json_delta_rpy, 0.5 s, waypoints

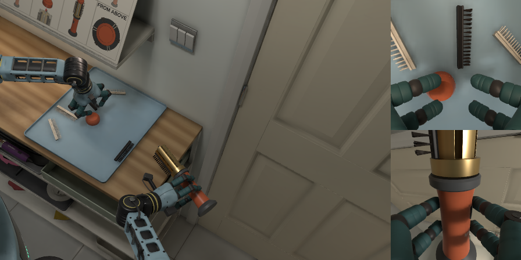R 597 -51 91, 94 3 -33, 33 -2 94, 34, tips 18 -25 130, 19 25 130, -19 24 130, -19 -24 131. L 480 388 46, 21 6 -97, 96 16 22, 30, tips 19 23 109, 19 -23 109, -19 -23 109, -19 23 109. Base. Camera 178 -460 1213, 40 42 -81, 84 -53 13

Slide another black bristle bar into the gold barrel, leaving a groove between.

{"right": {"position": {"x": 0.2, "y": 0.2, "z": 0.6}, "rotation": {"roll": -0.1, "pitch": 0.0, "yaw": 0.0}, "grip": 0.17, "thumb": {"thumb_x": 0.0, "thumb_y": 31.1, "thumb_z": -14.7}, "index": {"index_x": 2.0, "index_y": -46.0, "index_z": -28.0}, "middle": {"middle_x": 2.0, "middle_y": -45.0, "middle_z": -28.0}, "ring": {"ring_x": 2.0, "ring_y": 45.0, "ring_z": -29.0}}, "left": {"position": {"x": 6.3, "y": 75.3, "z": -18.8}, "rotation": {"roll": -3.7, "pitch": 12.1, "yaw": 1.3}, "thumb": {"thumb_x": 0.0, "thumb_y": -0.5, "thumb_z": -0.1}, "index": {"index_x": 0.0, "index_y": 0.4, "index_z": -0.1}, "middle": {"middle_x": 0.0, "middle_y": 0.2, "middle_z": -0.1}, "ring": {"ring_x": 0.0, "ring_y": -0.6, "ring_z": -0.2}}, "base": {"forward": 0.0, "left": -0.1, "turn_left": 0.0}}
